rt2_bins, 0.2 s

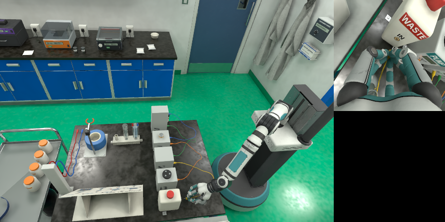R 734 400 89, 69 1 -72, -21 -96 -21, 10, tips 0 -14 146, 11 -4 145, 6 9 145, -7 12 146, -12 -6 146. Base. Camera 1031 849 1330, -14 -69 -71, -99 12 8

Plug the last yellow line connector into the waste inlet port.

0 138 127 125 129 129 132 255 128 128 128 128 128 128 128 128 128 128 128 128 128 128 128 128 128 128
